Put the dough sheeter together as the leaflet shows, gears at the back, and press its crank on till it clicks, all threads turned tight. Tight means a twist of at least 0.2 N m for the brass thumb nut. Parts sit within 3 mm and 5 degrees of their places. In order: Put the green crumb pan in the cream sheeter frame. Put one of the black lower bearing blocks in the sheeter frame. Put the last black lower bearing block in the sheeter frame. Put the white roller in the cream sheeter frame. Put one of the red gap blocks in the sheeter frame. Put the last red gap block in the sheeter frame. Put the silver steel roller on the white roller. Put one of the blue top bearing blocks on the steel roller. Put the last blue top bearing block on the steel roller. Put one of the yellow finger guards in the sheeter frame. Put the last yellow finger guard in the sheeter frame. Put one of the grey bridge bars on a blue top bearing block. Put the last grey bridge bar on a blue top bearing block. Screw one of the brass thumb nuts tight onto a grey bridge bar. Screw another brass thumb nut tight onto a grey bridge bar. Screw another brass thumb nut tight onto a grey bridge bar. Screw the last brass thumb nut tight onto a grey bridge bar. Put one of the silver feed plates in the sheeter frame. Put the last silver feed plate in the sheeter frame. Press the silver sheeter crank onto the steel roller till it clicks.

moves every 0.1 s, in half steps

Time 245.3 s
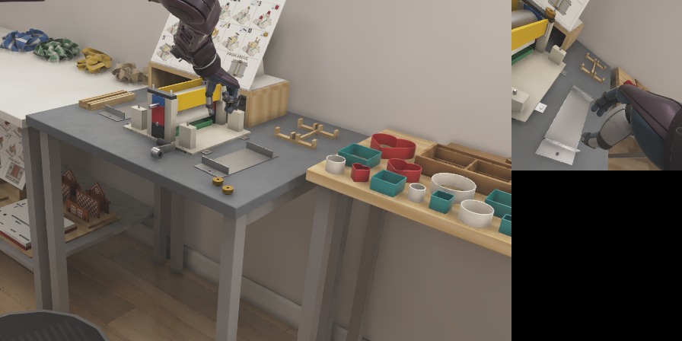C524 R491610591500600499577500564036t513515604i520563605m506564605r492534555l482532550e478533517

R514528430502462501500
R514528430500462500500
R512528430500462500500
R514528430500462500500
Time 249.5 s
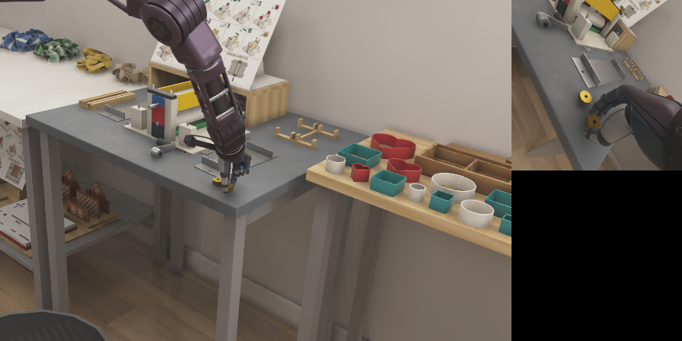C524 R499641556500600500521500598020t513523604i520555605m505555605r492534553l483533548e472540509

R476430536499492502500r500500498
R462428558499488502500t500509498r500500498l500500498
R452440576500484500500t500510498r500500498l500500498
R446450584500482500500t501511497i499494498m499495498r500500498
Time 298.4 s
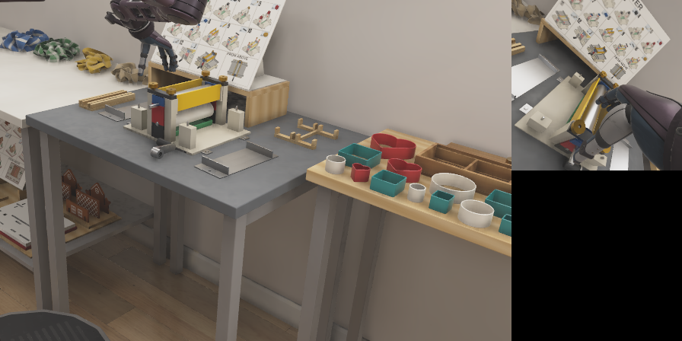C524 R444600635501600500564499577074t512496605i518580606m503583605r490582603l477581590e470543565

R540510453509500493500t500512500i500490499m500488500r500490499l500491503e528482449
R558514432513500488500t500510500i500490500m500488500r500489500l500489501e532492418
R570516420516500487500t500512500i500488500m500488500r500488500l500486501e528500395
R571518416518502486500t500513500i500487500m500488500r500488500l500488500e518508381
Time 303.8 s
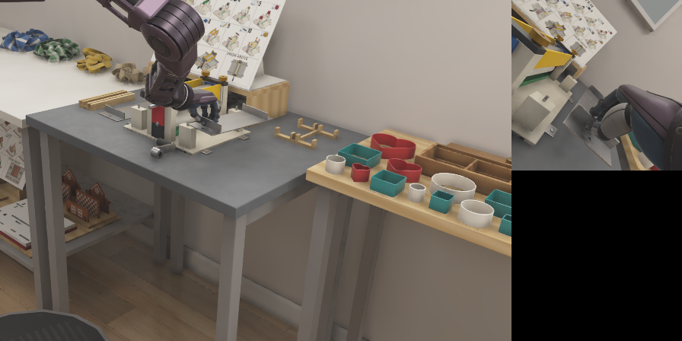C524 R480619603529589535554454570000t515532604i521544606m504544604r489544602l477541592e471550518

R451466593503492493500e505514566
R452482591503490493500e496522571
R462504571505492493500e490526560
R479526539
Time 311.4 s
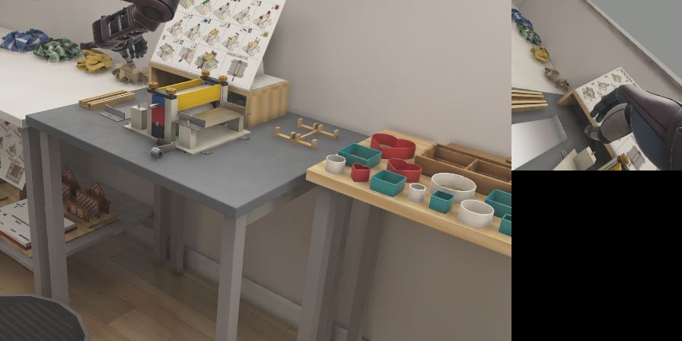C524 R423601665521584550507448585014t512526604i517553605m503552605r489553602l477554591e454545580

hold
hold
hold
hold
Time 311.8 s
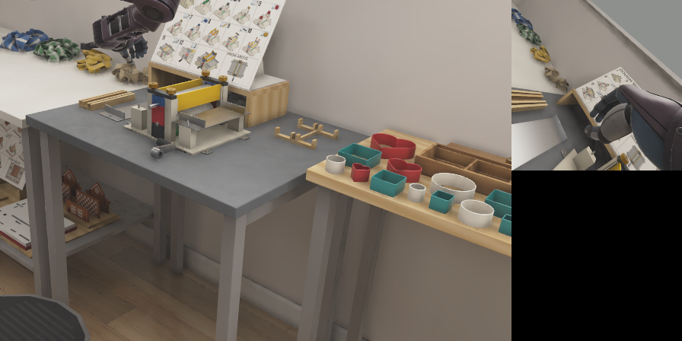C524 R423601666521584550506448585014t512526604i517553605m503552605r489553602l477554591e454545580

hold
R492510503499506502500
R482522508499512504500
R472538513498520506500
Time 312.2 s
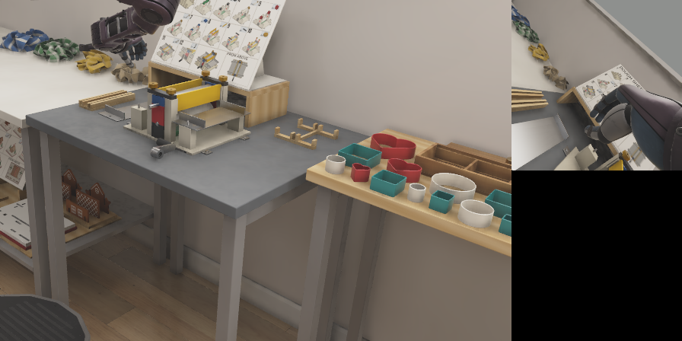C524 R422604666521585549511448585014t512526604i517553605m503552605r489553602l477554591e453548582

R466550517499528508500
R461558517498532510500e445560543
R459560518498532510500e437560540
R459560518498532510500e428568526
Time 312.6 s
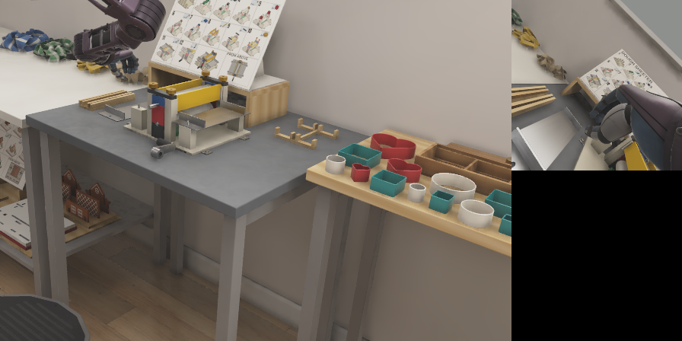C524 R415615670525587543532451581014t512526604i517553605m503552605r489553602l477554591e442560590

R461560519498534510500e416574513
R461558517498532510500e408572505
R464556516499530508500e407562503
R474550511498520506500e423548498
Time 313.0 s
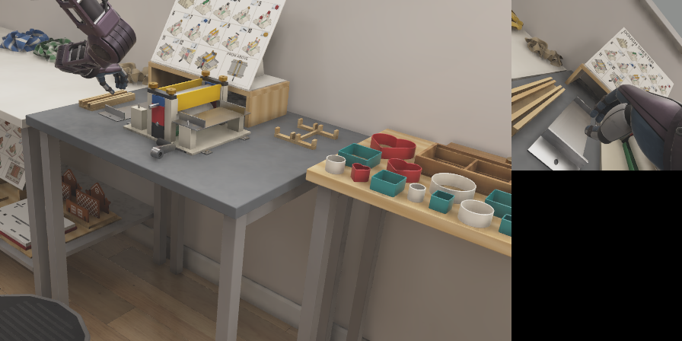C524 R407628673528589535553455572014t512526604i517553605m503552605r489553602l477554591e423574592

R487540506499510502500e446532494
R495522502500504500500
hold
R500500500
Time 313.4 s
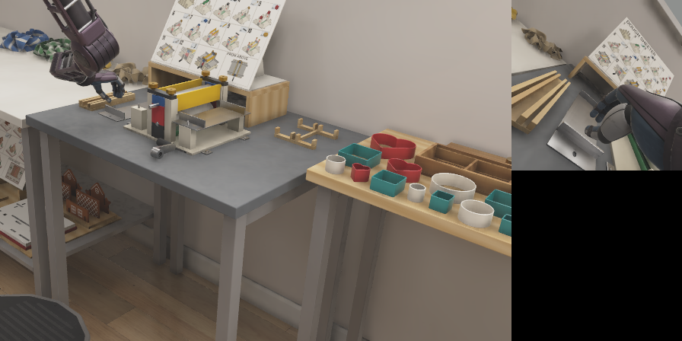C524 R405633674528590533557456569014t512526604i517553605m503552605r489553602l477554591e416578591

hold
hold
hold
R499520502
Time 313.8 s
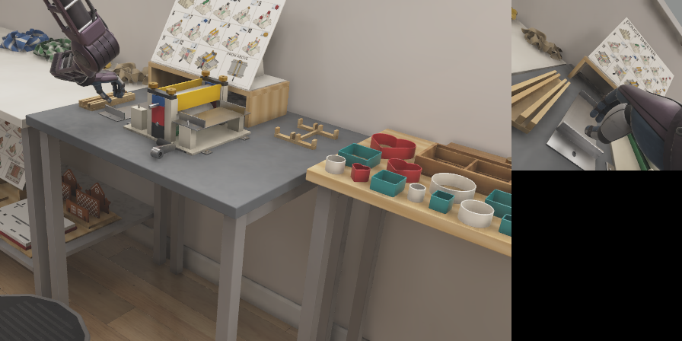C524 R406633674528590533557456569014t512526604i517553605m503552605r489553602l477554591e416578591

R499540502
R499548502
R499542502
R498526499
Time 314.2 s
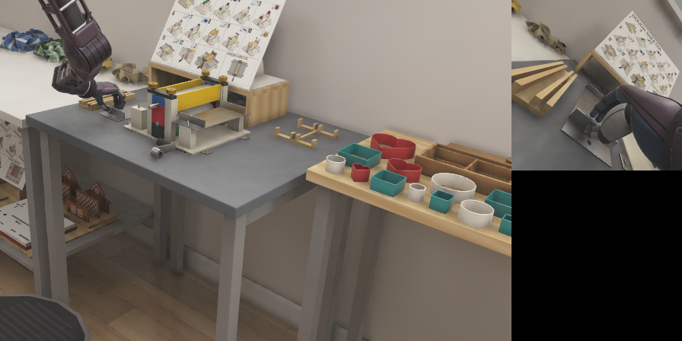C524 R406643674528590534557456569013t512527604i517553605m503552605r489553602l477554591e411580593

R498510499
hold
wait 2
Rt500502501i500495500m500495500r500495500l500496500
R500502500500500500500
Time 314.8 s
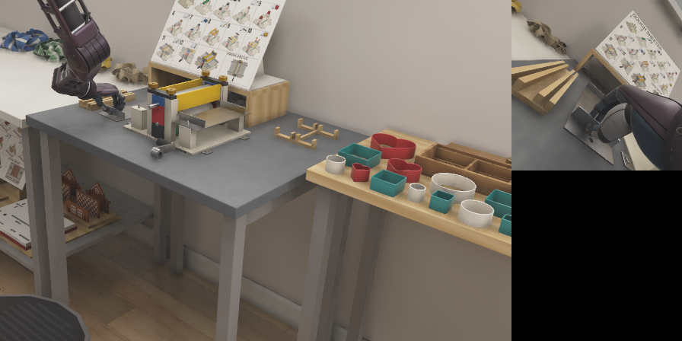C524 R406643674528590534557456569010t512529604i517552605m503551605r489552602l477553591e411580593

Rt500497500i500495500m500495500r500495500l500496500
Rt500496500i500494500m500495500r500494500l500496500
Ri500495500m500495500r500494500l500496500
R499500502i500495500m500495500l500496500
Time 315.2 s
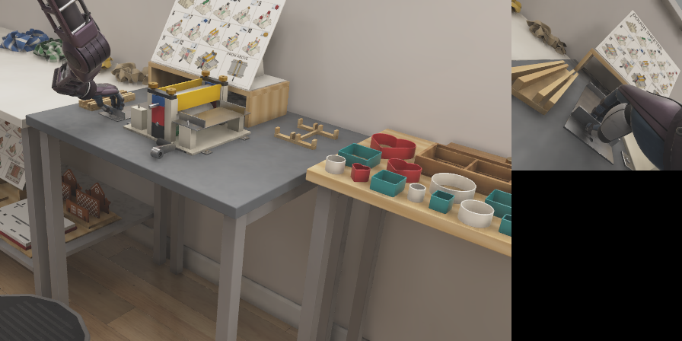C524 R406643674528590534557456569003t513529604i517545606m503545605r489546603l477548591e411580592

Rt501507498i500496498m500499499r501497499l500494500
Rt502516495i500493496m500498498r501496498
Rt503523490i499490494m501497497r501496498l500497500
Rt502521491
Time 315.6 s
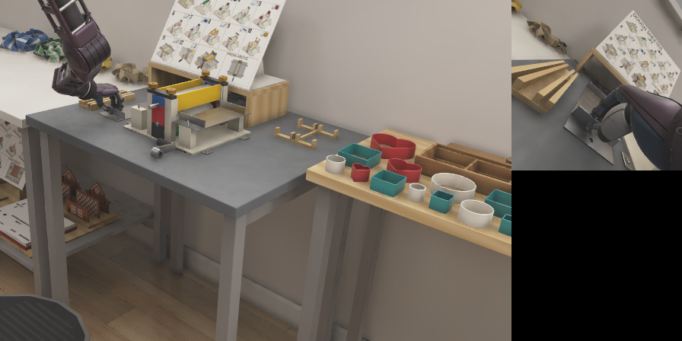C524 R406643674528590534557456569000t513531603i518544605m503544605r489544603l477544592e411580593

R500488500t502521491i499489495m501495497
R500468500t502519492m500494497r501495498l501498499
R503442499
R504416495500498500500
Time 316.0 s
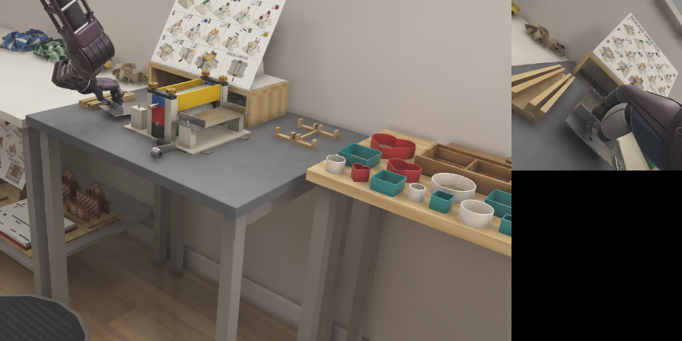C524 R406637674528590533557456569000t514533603i518545605m504544605r490544603l477542591e414579591

R515402482501496498500e545494455
R531400469503492497500i499486494l500501500e540502430
R548416452505488493500e538502407
R565440437505484491500e550488399
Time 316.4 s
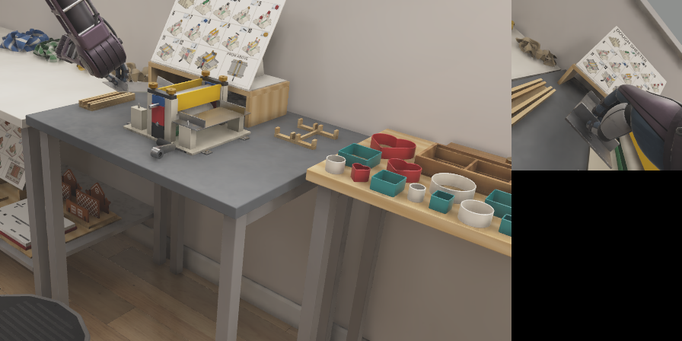C524 R412618668527590536553455572000t514533603i518546605m503544605r490543603l478542591e424579577

R574470430504482491500
R574498430504482491500
R558520445505486493500
R529534470
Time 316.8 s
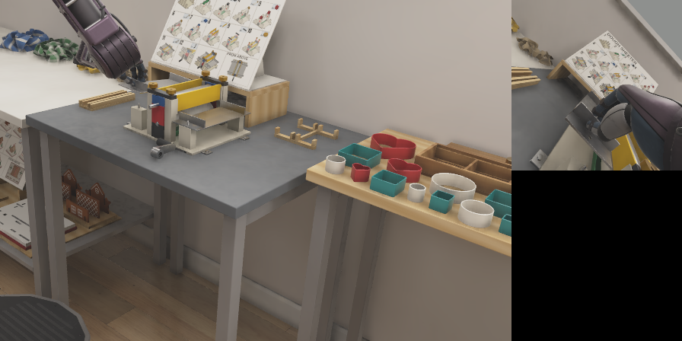C524 R427616654527587541541451577000t514533603i518546605m503544605r490543602l478543591e435572559

R508532490501498496500t499518492
R498518499
hold
hold
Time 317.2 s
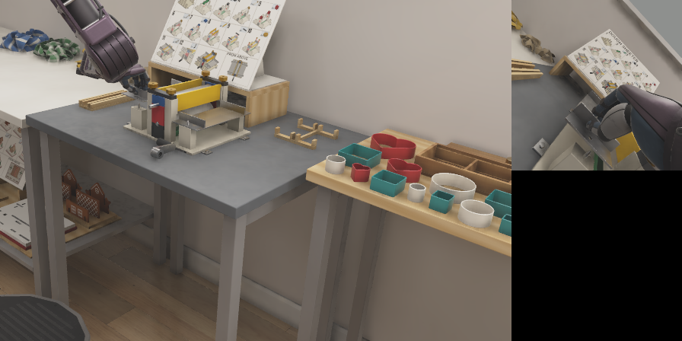C524 R428620653527587542540450577000t514533603i518546605m503544605r490543602l478543591e434573558

hold
R504502495504504495500
R510506491507506492500
R511508489508506490500
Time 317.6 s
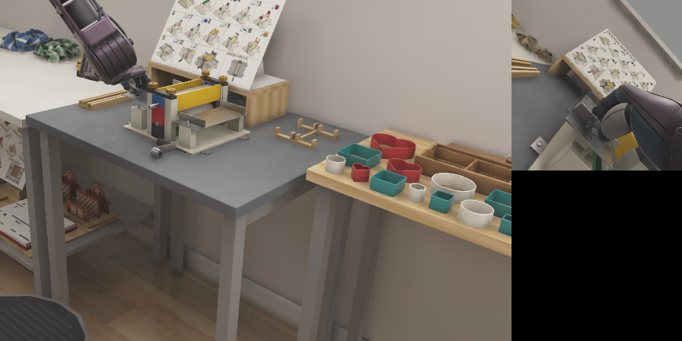C524 R430621652530585543540448575000t514533603i518546605m503544605r490543603l478543591e433573557

R511508489508506490500e495504496
Re498502499
hold
hold
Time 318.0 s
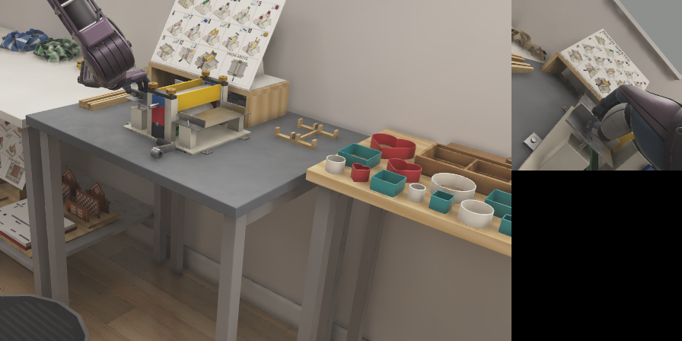C524 R431622651535582545540444572000t514533603i518545605m503544605r490544603l478543591e432574556

hold
R498502499
R498508499
R497510501
R497508501501502498500
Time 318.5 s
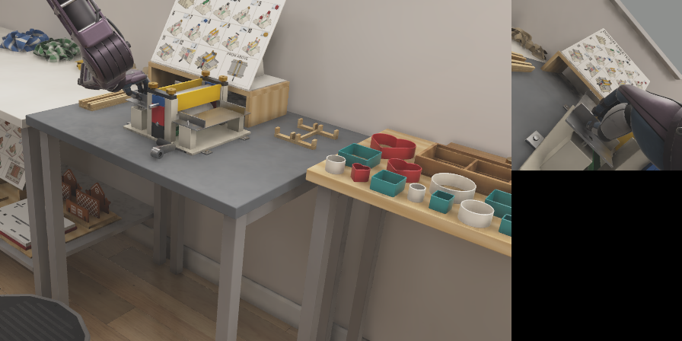C524 R431624651535582545540444572000t514533603i518545605m503544605r490544603l478543591e432574556

R498508499
R498508499
R498508499
R497508501
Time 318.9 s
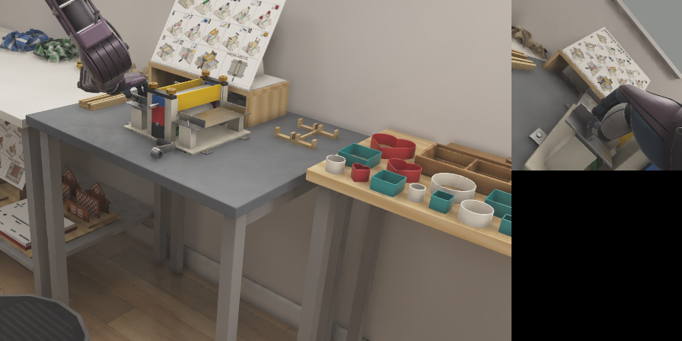C524 R431626650535582545540444572000t514533603i518545605m503544605r490544603l478543591e430575557

hold
hold
hold
R500498500500500500500t499509497i499493498m500497499r500497499
Rt500499500i500499500m500499500r500499500
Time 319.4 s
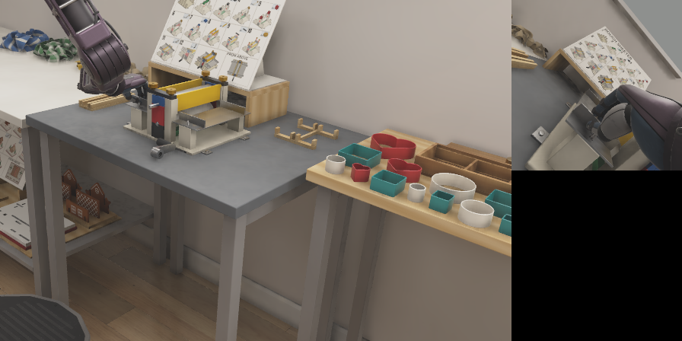C524 R431626651535583544540444572000t514532603i518546606m503544605r490544603l478543591e430575557

Rt500498500i500502500m500502500r500502500l500502500
Rt500496500i500504500m500504500r500503499l500505500
hold
Ri500503500m500503500r500503500
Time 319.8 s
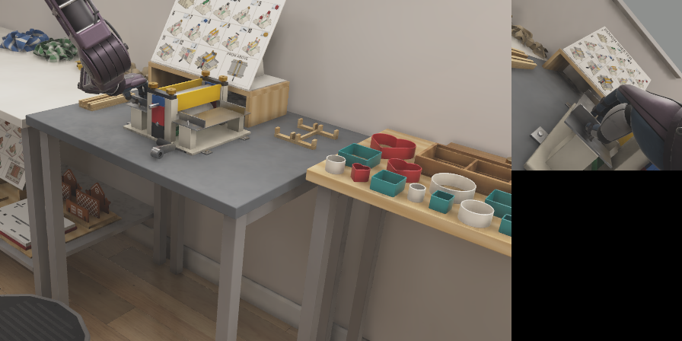C524 R431626651535582545540444572007t514529603i518549606m503548605r489547602l478547591e430575557

Rt500498500
hold
hold
Rt500498500
hold
Rt499497501
Rt499497501
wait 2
R497484501
